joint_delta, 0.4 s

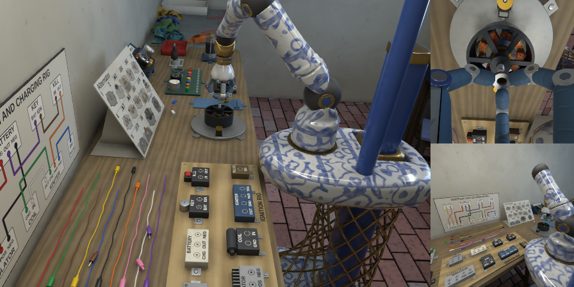R joints 0 38 -59 113 41 53 125, 352 -297 123, 0 1 -100, -90 43 0, 19, tips 0 -19 132, 16 8 131, -14 8 132. Torso joints 583. Base. Camera 414 1062 743, -3 -86 -52, -100 0 5

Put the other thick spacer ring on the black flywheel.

R504509509501509488496486t500508495i488494492m511493492 B500500500
